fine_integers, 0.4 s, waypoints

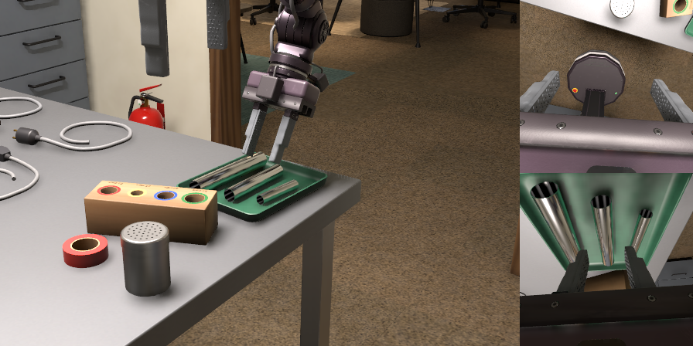R 590 -407 61, 11 49 -87, -97 23 0, 43. L 510 -48 311, 0 0 -100, 0 -100 0, 110. Camera 154 575 482, 38 -84 -39, -91 -41 0
58977,-40704,6088,-16746,21145,4487,4275,51025,-4798,31121,-31400,8,24,11000

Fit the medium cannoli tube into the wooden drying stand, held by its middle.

59410,-39012,2012,-16716,21132,4470,3510,51017,-4798,31158,-31411,2,0,11000
